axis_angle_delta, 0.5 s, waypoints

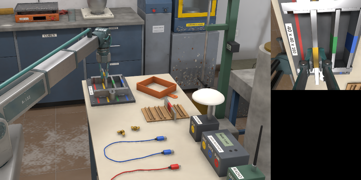R 531 713 98, 0 0 -100, 100 0 0, 10. Base. Camera 341 -971 804, 19 88 -43, 98 -21 0

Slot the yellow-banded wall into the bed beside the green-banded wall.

position: 0.0 0.1 -0.6; rotation: -1.00 0.03 0.00 3.7; gripper: 0.0
base: 0.0 0.1 0.0
